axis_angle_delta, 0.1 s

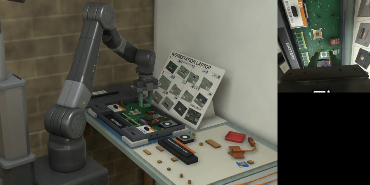R 565 151 83, 0 1 -100, 99 -15 0, 37. Base. Camera -621 -1328 827, 58 74 -34, 79 -61 1

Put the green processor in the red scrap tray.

position: 0.8 -5.5 0.1; rotation: -0.02 0.05 -1.00 1.5; gripper: 3.2
base: 0.0 0.0 0.0
